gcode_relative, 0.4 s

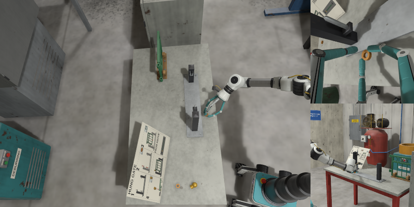R 604 -305 57, 46 68 -57, -32 -48 -82, 26, tips 0 -18 199, 18 9 200, -18 10 200. Base. Camera 579 310 1554, 23 -36 -90, -95 -30 -13

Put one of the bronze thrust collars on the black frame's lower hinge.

G91 G1 X32.2 Y10.5 Z69.9 A4.6 B-2.8 C2.5 S10.7
M100 (index) -0.9 -0.6 0.3
